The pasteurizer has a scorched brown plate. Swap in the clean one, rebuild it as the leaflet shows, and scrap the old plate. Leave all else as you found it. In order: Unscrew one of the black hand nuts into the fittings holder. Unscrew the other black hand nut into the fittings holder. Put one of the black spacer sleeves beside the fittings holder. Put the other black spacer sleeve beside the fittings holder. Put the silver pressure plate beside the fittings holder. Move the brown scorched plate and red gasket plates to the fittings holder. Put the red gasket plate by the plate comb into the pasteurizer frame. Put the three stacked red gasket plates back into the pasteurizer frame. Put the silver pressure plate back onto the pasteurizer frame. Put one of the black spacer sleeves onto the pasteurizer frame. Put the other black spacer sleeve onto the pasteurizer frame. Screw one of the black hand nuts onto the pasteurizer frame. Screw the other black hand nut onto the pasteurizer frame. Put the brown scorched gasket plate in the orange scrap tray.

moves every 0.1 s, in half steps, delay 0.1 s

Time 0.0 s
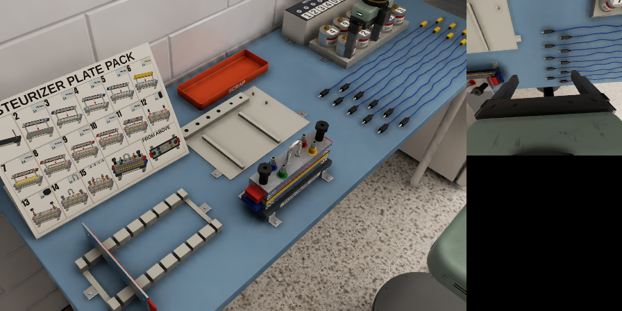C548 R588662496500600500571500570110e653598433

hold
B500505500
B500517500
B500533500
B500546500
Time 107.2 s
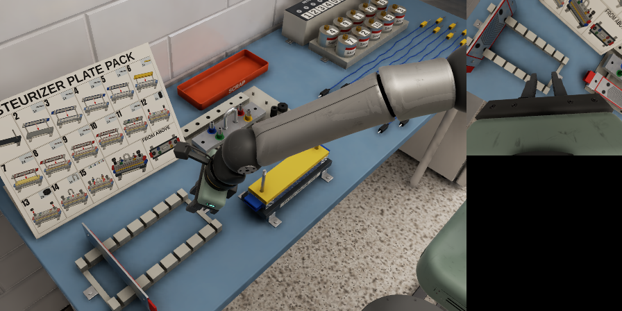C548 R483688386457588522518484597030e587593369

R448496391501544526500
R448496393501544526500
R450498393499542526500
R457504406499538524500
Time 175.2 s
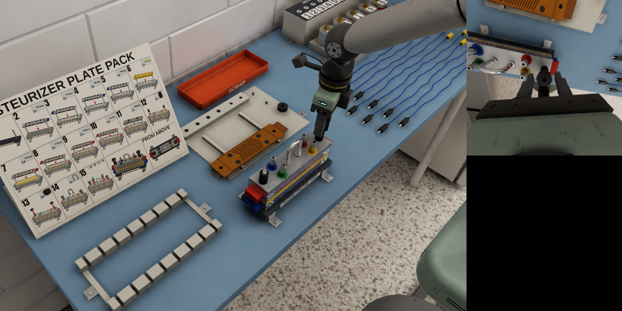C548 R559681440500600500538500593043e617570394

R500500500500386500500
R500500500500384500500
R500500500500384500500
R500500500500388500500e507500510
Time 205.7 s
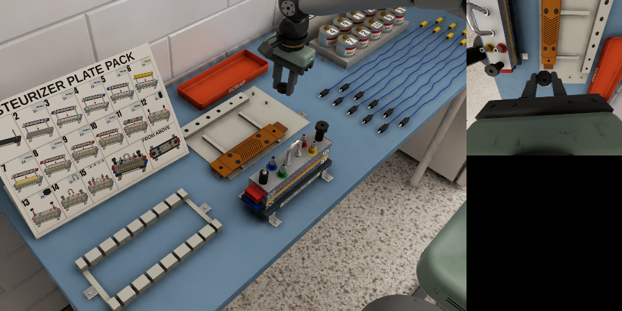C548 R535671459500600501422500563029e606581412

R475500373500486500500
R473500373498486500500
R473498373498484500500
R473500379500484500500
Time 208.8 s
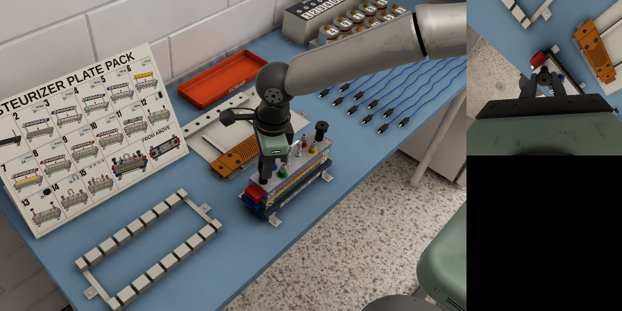C548 R523681405500600500495500600029e601579387

R500504500500606500500
R500504500500608500500
R500504500500608500500
R500504500500606500500
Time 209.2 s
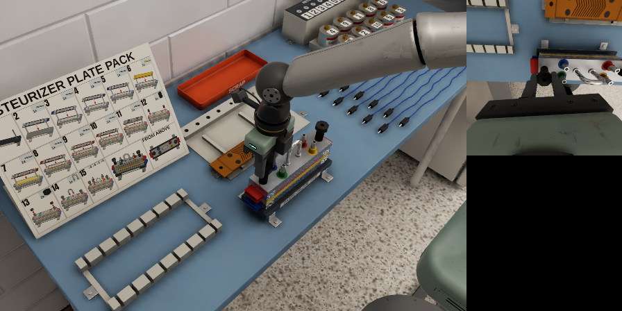C548 R523681405500600500570500571029e599580381

R500504500500606500500
R500504500500608500500e490510464
R500504500500608500500
R500504498500606500500
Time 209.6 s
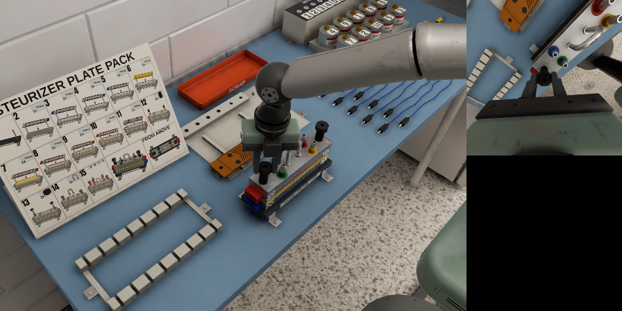C548 R523681405500600500600500497029e598582375

R498504500500608500500
R498504500500608500500
R498504500500606500500
R498504500500606500500
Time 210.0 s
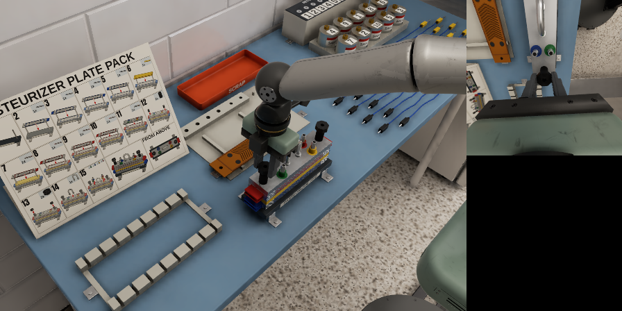C548 R523681405500600500565500424029e596584368

R498504500500600500500e488520463
R498504500500562500500
R498504500500520500500
hold
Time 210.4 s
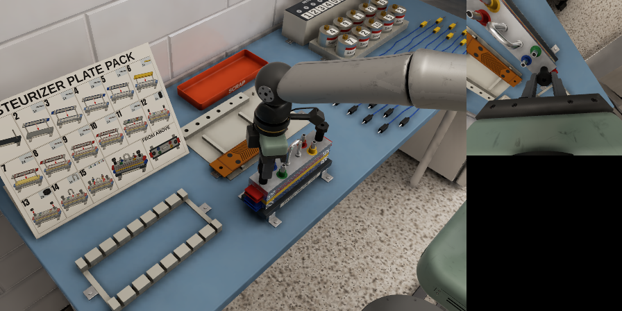C548 R523681405500600500513500401029e594587362

R498504500500500500500
hold
R498504500500500500514
R498504500500498500500
R498502500500490500500
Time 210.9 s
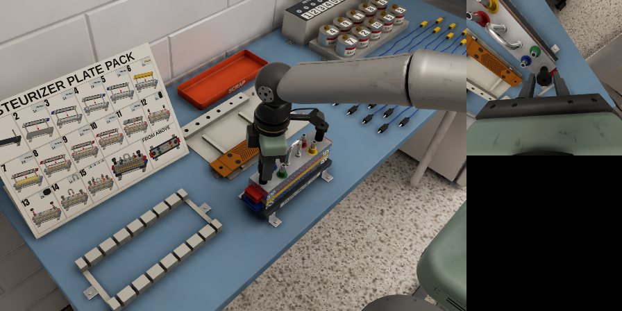C548 R523681405500600500512500401043e594587361

R500498500500450500500
R500498500500406500500
R500500502500388500500
R500498500500384500500
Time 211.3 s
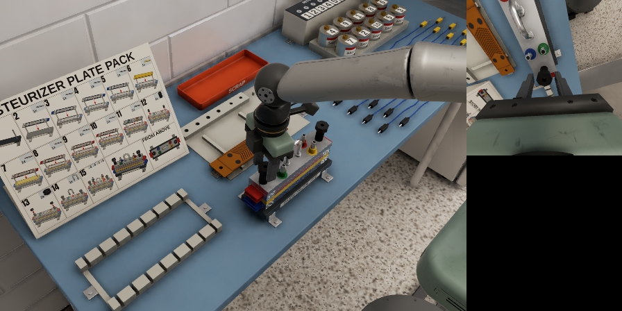C548 R523681405500600500557500418043e595586365

R500498500500384500500
R500498500500386500500
R500500500500384500500
R500500500500384500500e507492528
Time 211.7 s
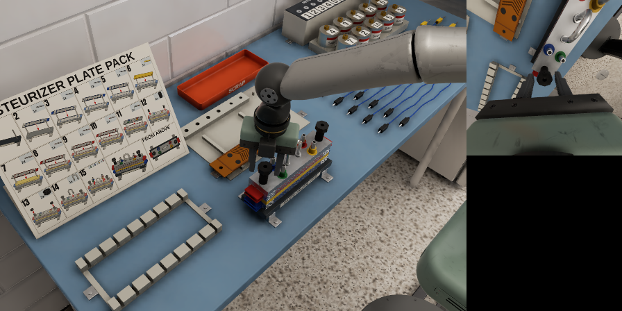C548 R523681405500600501600500494043e597582373

R500500500500386500500
R500500498500386500500
R500500500500384500500
R500500500500384498500
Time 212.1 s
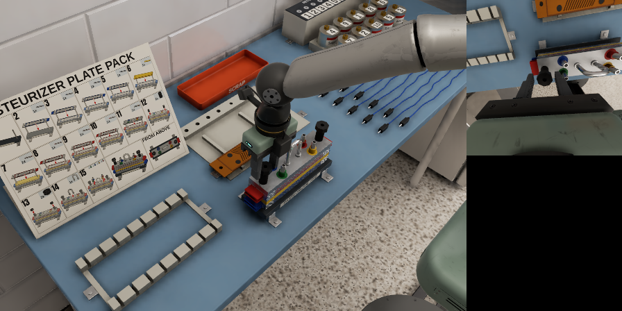C548 R523681405499600500568500574043e599580380

R500500500500384498500
R500500500500384500500
R500500500498384500500e505498524
R500500500500386500500
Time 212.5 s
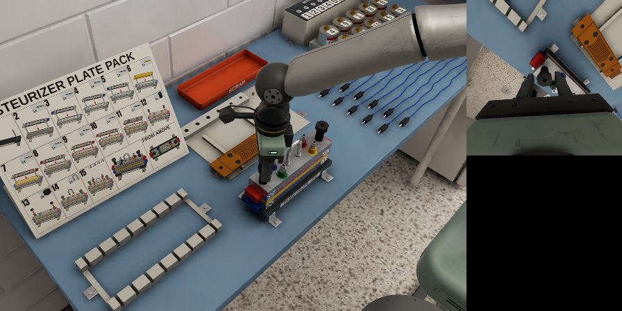C548 R523681405500600500484500599043e601579387

R500500500500386500500
R502500502500384500500
R500500502500384500500
R500500500500388500500
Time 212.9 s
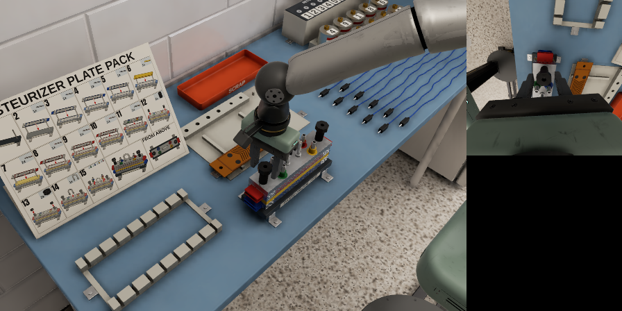C548 R523681405500600500413500550043e602579393

R500500500500408500500
R500500500500434500460
R500500498500464500460
R500500500500496500462
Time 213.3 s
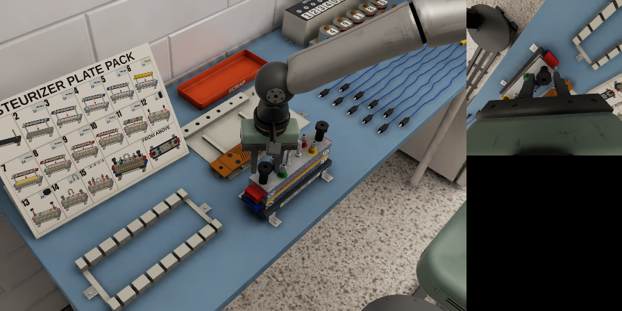C548 R523681405500600500401500490029e602580398

R500502500500546500500
R500502500500590500500e496498472
R498502500500608500500
R498502500500612500500
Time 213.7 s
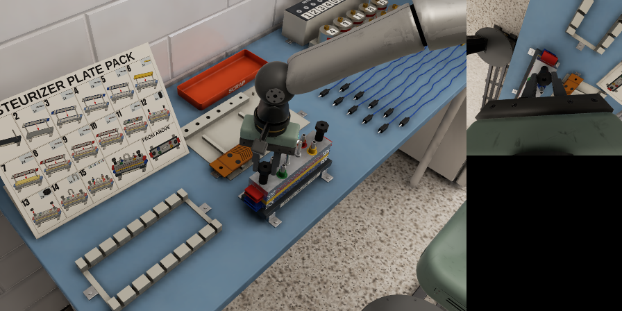C548 R523681405500600500406500533029e602579395

R498502500500612500500
R498502500500612500500
R498502500500610500500
R498502500500610500500
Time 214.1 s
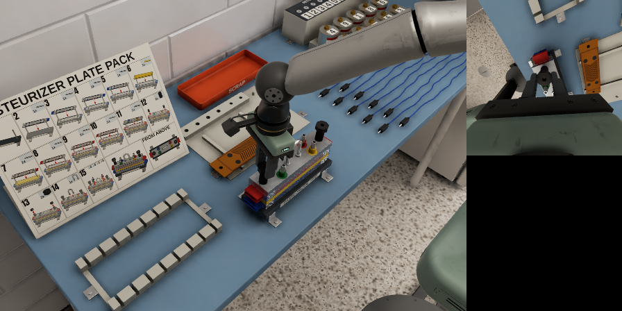C548 R523681405500600500463500593029e601579390

R498502500500612500500e494502466
R498502500500612500500
R498502500500612500500
R498502500500612500500
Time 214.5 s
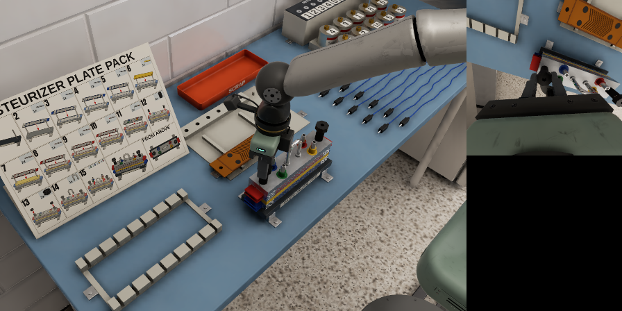C548 R523681405500600500546501589029e600580383

R498502500500610500500
R498502500500610500500
R498502500500612500500
R498502500500612500500e490512462
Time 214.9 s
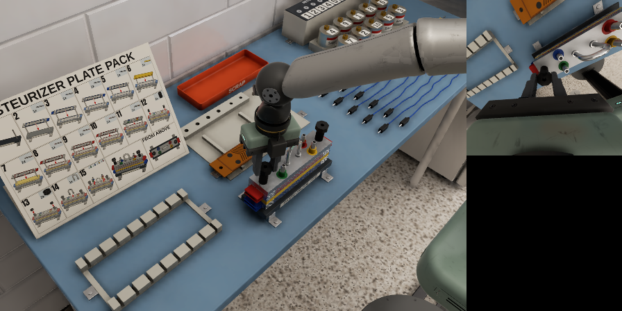C548 R523681405499600500597501523029e599581377

R498502500500612500500
R500502500500612498500
R500502500500612498500
R500502500500610498500
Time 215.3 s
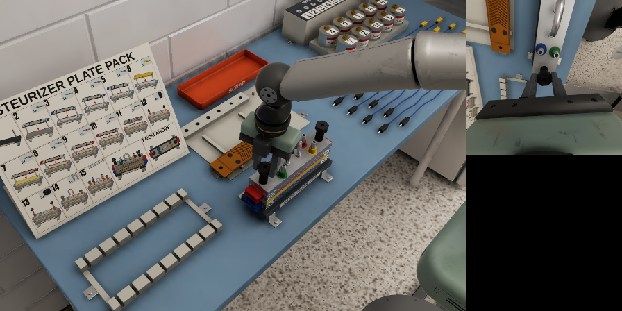C548 R523681405500600500581501441029e597583370

R500502500500610498500
R500502500500604500500
R500502500500564500500
hold
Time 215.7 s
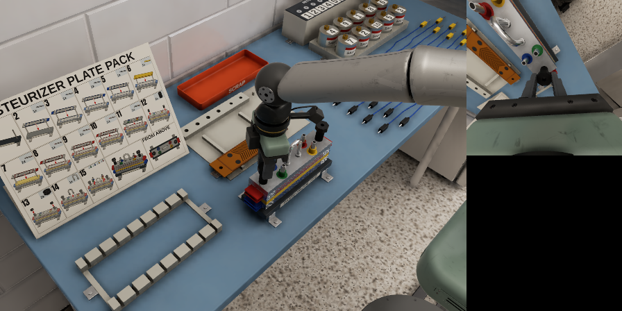C548 R523681405500600501516501401029e595586363

hold
R500502500500500500500
R500502500500500500514
hold
R500502500500492500500e498504496
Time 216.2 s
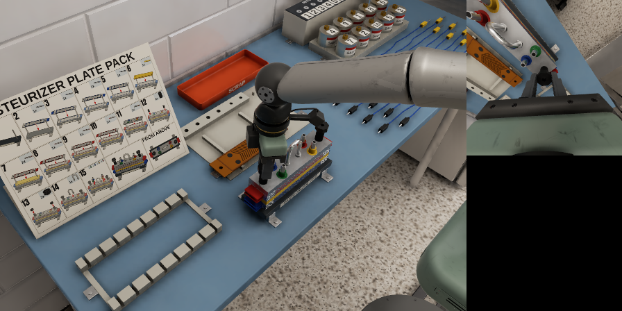C548 R523681405500600501513501401029e594587362

R500500500500450500500
R500500500500406500500
R500498502500390500500
R500498500500386500500
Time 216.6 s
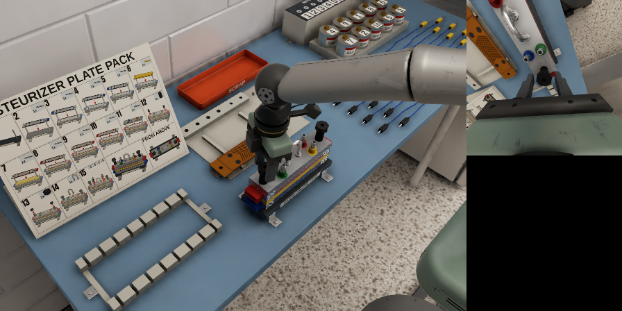C548 R523681405500600501548501412043e595586365

R498500500500384500500
R500500500500384500500
R500500500500384500500
R500500500500384500500e506492528
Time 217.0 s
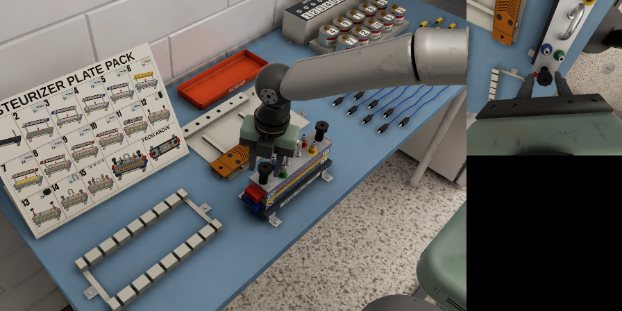C548 R523681405499600501598501482043e598582373

R500500500500386498500
R500500498500384498500
R500500500500384500500
R500500502500386500500
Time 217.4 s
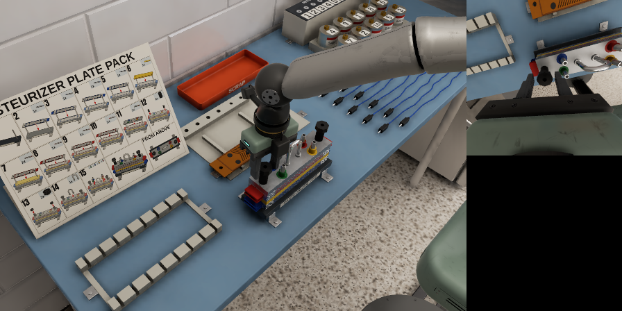C548 R523681405500600500575500566043e599580380

R500500500500386500500
R500500500498384500500
R500500500500384500500e503498524
R500500500500384500500
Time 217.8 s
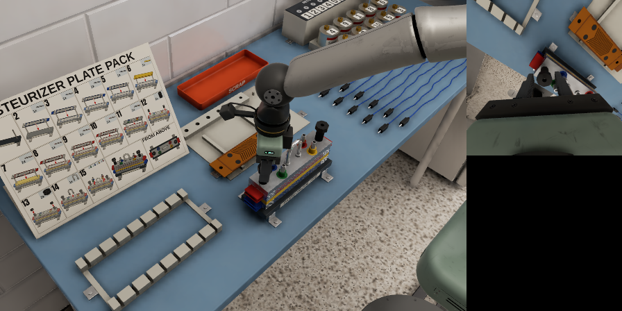C548 R523681405500600500496500600043e600579387

R500500498500384500500
R500500502500386500500
R500500500500386500500
R500500500500388500500
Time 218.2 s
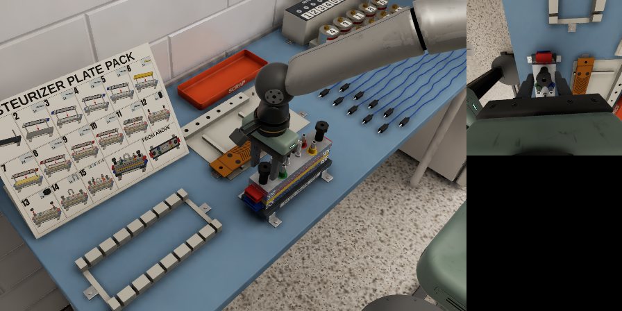C548 R523681405500600500420500559043e601579393

R500500500500408500500
R500500500500432500460e501502510
R500500500500462500460
R500500500500496500465
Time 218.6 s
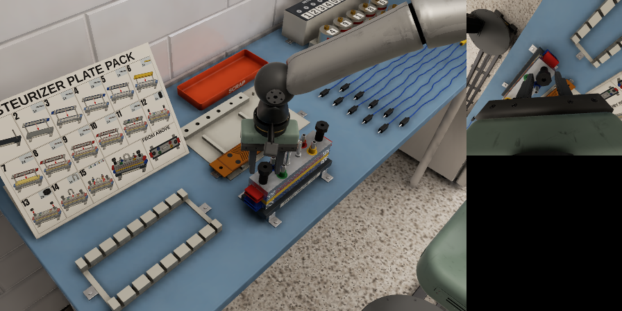C548 R523681405500600500400500493035e602580398

R498500500500546500500
R498500500500590500500
R498500500500610500500
R498500500500614500500
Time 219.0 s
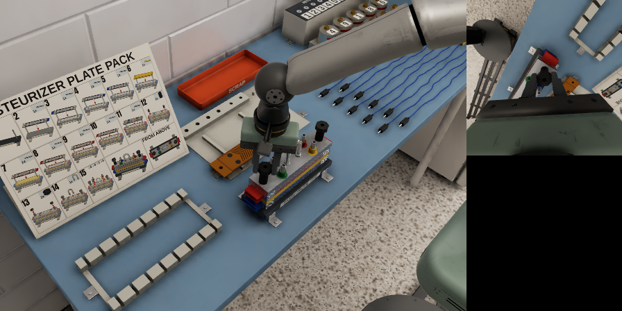C548 R523681405500600500402500522029e602579396

R498500500500614500500
R498500500500614500500
R498500500500614500500e494502466
R498500500500614500500
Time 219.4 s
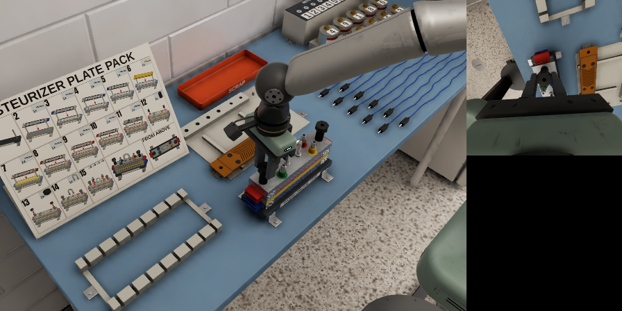C548 R523681405500600499453500588029e601579390

R498500500500612500500
R498500500500612500500
R498500500500614500500
R498500500500614500500
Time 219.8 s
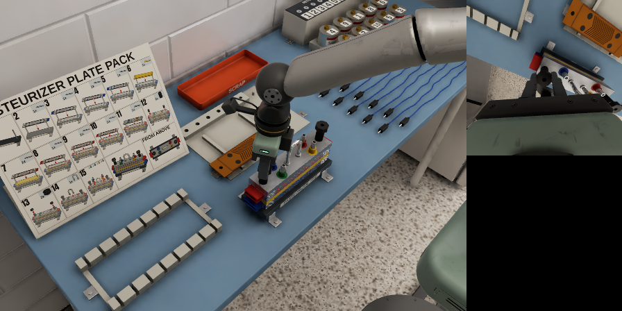C548 R523681405499600500536501593029e600580384

R498500500500614500500
R498500500500614500500e490510464
R498500500500614498500
R498500500500614498500
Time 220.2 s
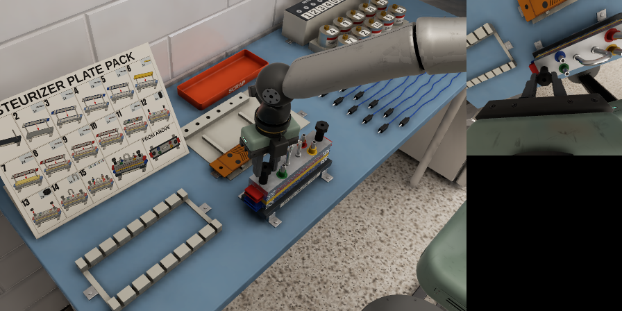C548 R523681405499600500594501534029e599581377

R498500500500612500500
R500500500500612500500
R500500500500614498500
R500500500500612498500e486520461
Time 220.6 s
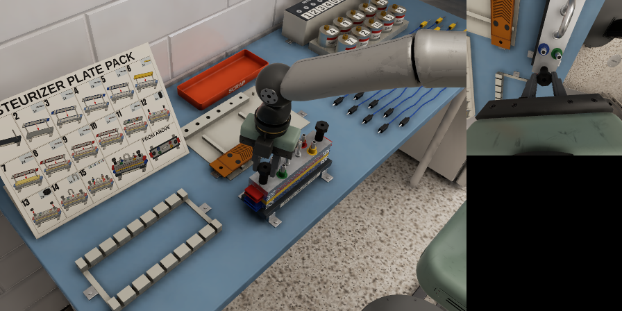C548 R523681405499600500587501451029e597583370

R500500500500612500500
R500500500500602500500
R498500500500564500500
hold
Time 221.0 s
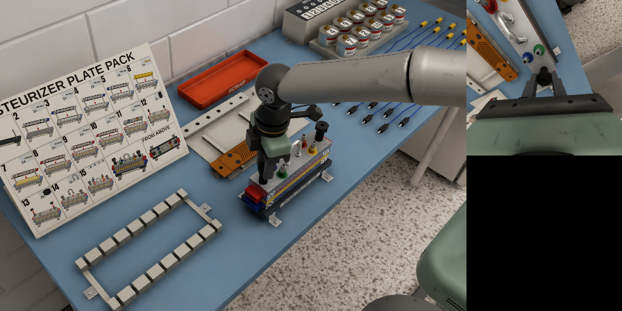C548 R523681405500600501522501402029e595587362

hold
hold
R500500500500498500514
R500500500500490500500
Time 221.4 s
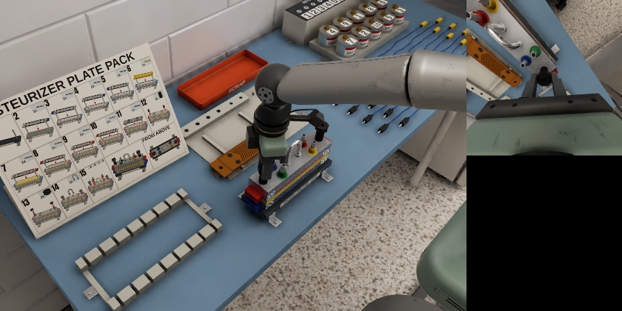C548 R523681405500600500512500401029e594588362

R500500500500450500500
R500500500500406500500
R500500500500388500500
R500500500500386500500
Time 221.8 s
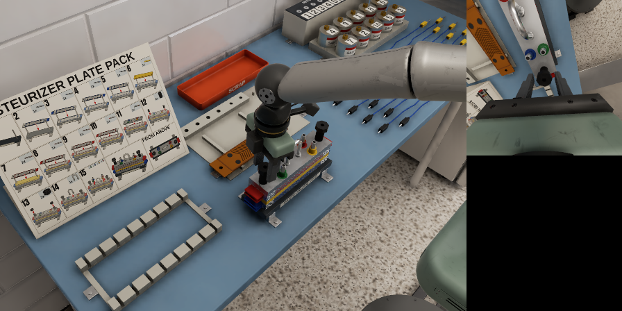C548 R523681405500600501558500418043e595585365

R500500500500386500500
R500500500500384500500e506490530
R500500500500384500500
R500500500500384500500
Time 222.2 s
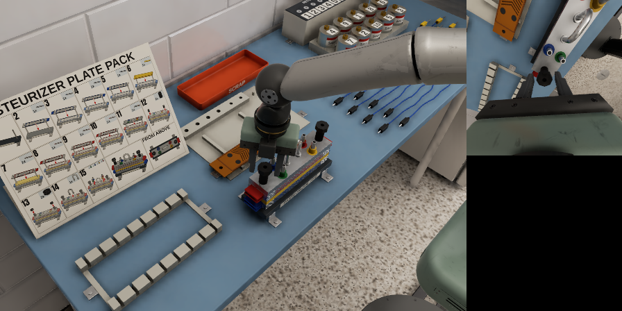C548 R523681405499600501600501493043e597582373

R500500502500384500500
R500500500500386500500
R500500498500384498500
R500500500500384498500
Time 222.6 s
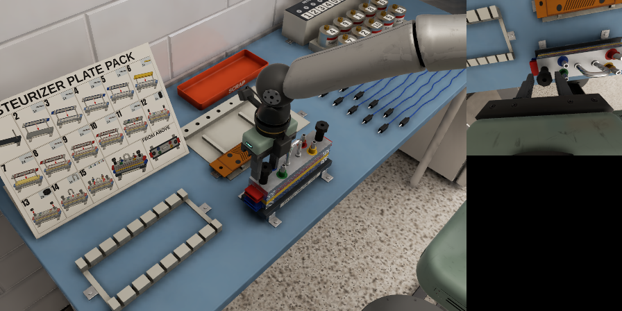C548 R523682405499600500568500574043e599580380

R500500500500384500500e503496524
R500498500500384500500
R500500500500384500500
R500500502500386500500
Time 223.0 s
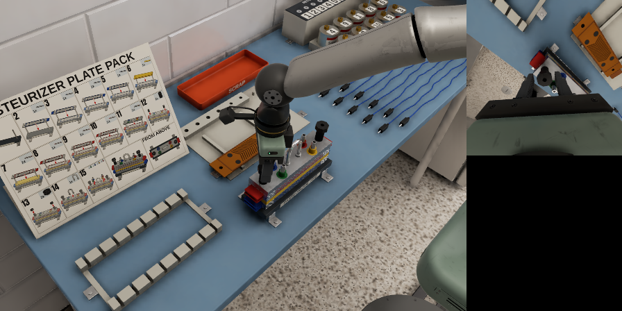C548 R523681405500600500485500599043e600579386

R500500500500386500500
R500500498500384500500
R500500500500384500500
R500500500500388500500e501502522
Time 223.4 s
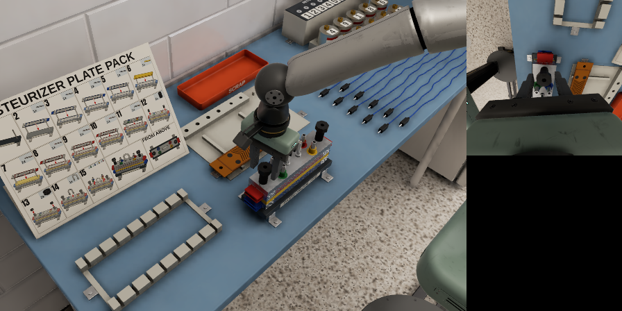C548 R523681405500600500414500550043e601579393

R500500500500408500500
R500500500500432500460
R500500502500462500460
R498500500500496500470
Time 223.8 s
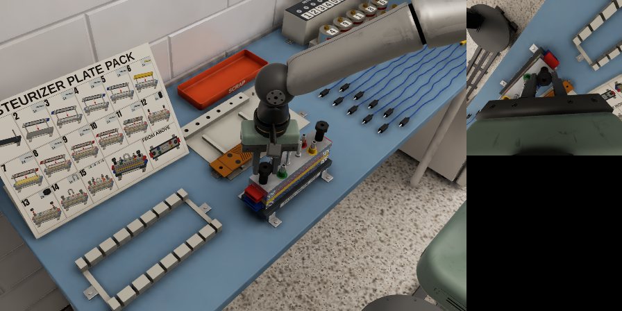C548 R523681405500600500401500490029e602580397

R498500500500546500500
R500500500500590500500
R500500500500610500500
R498500500500612500500
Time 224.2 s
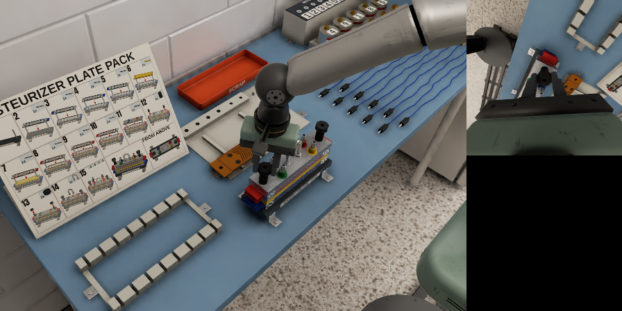C548 R523681405500600500406500533029e602579396

R498500500500612500500
R498500500500612500500e494502466
R498500500500612500500
R498500500500610500500
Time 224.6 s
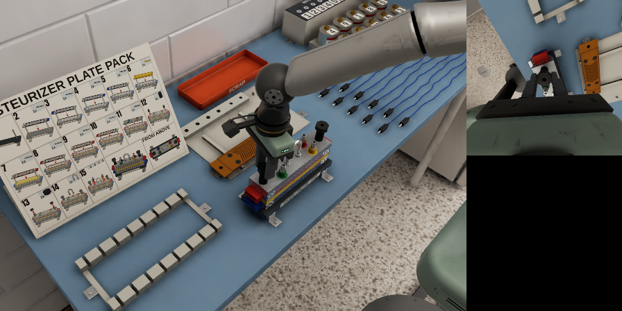C548 R523681405500600500464500593029e601579389

R498500500500610500500
R498500500500612500500
R498500500500612500500
R498502500500610500500
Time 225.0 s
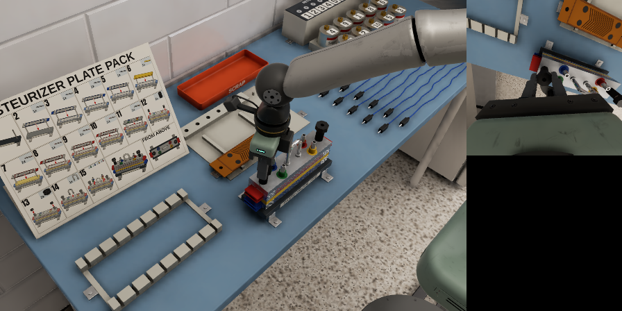C548 R523681405500600500547500588029e600580384

R498502500500610500500e492508464
R498502500500612500500
R498502500500612500500
R498502500500610500500
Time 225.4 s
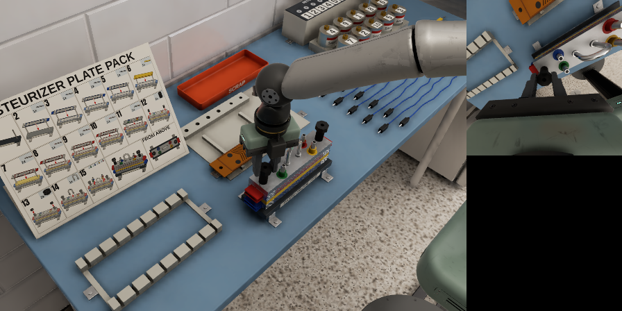C548 R523681405500600500597500523029e598581377

R498502500500610500500
R500502500500612500500
R500502500500612500500
R500502500500612500500e488518461
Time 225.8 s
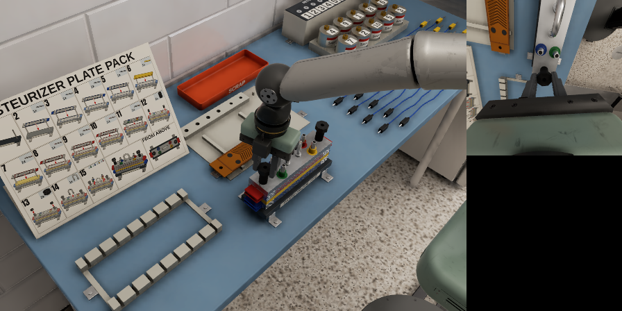C548 R523682405500600500581500441029e597583370

R500502500500612498500
R500502500500602498500
R500502500500562500500
R500502500500522500500
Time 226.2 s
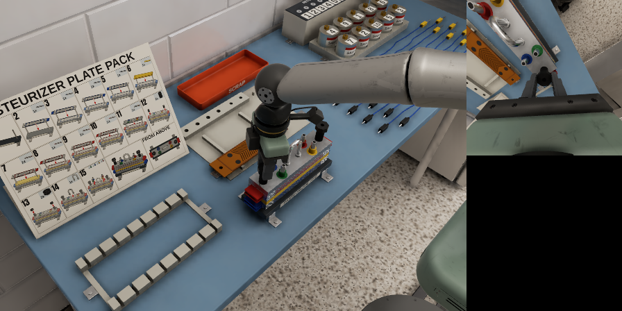C548 R523682405500600500516500401029e594587362

hold
hold
R500502500500498500514
R500502500500490500500
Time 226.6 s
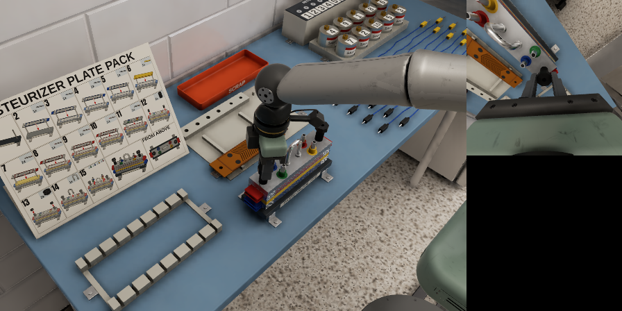C548 R523682405500600500512500401029e594587362

R500502500500450500500
R500500500500406500500
R500498500500388500500
R498498500500386500500
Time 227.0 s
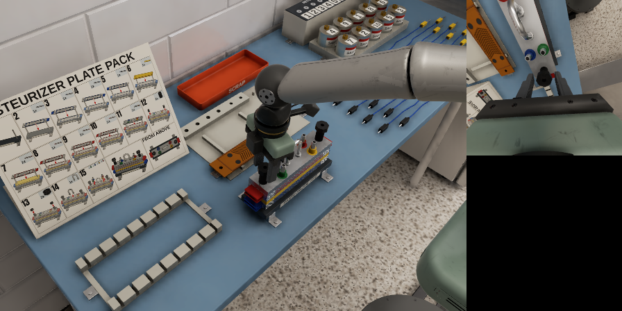C548 R523682405500600500557500418043e595586365

R500500500500384500500
R500500500500384500500e508490530
R500500500500386500500
R500500500500384500500
